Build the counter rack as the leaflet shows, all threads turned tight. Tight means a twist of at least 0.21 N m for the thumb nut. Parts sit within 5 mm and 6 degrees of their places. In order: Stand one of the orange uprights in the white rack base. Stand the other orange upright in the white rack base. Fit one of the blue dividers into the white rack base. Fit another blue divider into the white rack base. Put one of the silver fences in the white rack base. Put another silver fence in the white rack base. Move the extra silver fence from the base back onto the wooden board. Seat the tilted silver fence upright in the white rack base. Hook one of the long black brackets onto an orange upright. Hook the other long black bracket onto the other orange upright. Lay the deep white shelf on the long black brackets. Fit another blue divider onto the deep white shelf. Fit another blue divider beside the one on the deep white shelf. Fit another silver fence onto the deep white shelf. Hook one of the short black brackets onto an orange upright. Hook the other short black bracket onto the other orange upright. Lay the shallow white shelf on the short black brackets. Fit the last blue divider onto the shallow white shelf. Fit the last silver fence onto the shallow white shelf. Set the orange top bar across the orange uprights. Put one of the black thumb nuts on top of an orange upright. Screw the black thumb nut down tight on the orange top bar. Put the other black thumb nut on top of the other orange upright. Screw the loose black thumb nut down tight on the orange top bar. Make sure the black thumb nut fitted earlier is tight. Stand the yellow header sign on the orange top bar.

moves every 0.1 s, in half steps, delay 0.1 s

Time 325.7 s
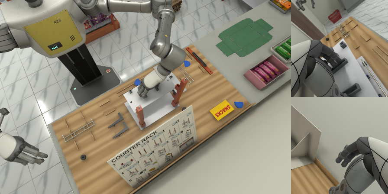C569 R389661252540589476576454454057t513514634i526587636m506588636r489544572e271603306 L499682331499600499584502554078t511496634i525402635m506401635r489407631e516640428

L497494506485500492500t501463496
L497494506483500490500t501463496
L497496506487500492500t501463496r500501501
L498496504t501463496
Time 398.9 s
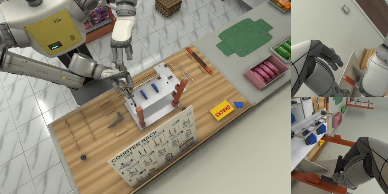C569 R477657311547549426584500554000t517543634i518558636m507549568r489546560e366576318 L477619328510594466522531593054t513484634i525414636m507414636r489456571e486569456

R501498492t503531485
R504500482500496498500t503531485
R507502477500494498500t503531485
R507502477500494498500t503531485e497526475
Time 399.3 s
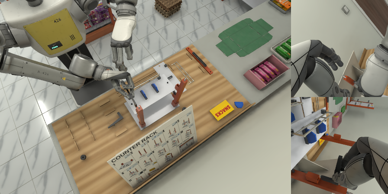C569 R478657310548549427584500555000t517543634i518558636m507549568r489546560e365578316 L477619329510594466522531592054t513484634i525414636m507414636r489456571e486569456

R506500487t503531485
Rt503531485
Rt503531485
Rt503531485
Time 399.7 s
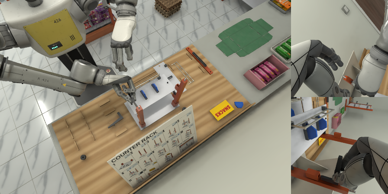C569 R480658306550549428582499557000t517543634i518558636m507549568r489546560e364581313 L477619328510594466522531592054t513484634i525414636m507414636r489456571e486569456

Rt503531485
R496502500502500498500t503531485
R496506500502500496500t503531485
R496508500t503531485
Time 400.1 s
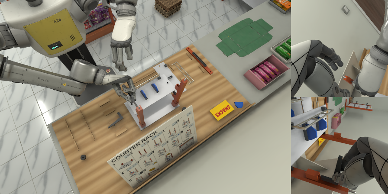C569 R480658307550549428582499557000t517543634i518558636m507549568r489546560e364581313 L477619328510594466522531592054t513484634i525414636m507414636r489456571e486569456

R498508500t503531485
R498508502t503531485
R498508502t503531485
R496508502t503531485
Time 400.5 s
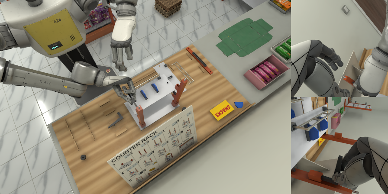C569 R480660307551549429582497557000t517543634i518558635m507549568r489546560e365583311 L477619328510594466522531592054t513484634i525414636m507414636r489456571e486569456

R496510500t503531485
R498510500t503531485
R498508500t503531485
R496506502t503531485
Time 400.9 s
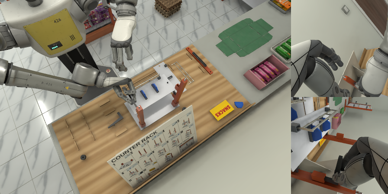C569 R480663307551549429582497557000t517543634i518558635m507549568r489546560e365585310 L477619328510594466522531593054t513484634i525414636m507414636r489456571e486569456

R496508502t503531485
R498508500t503531485
R498508500t503531485
R498508502t503531485
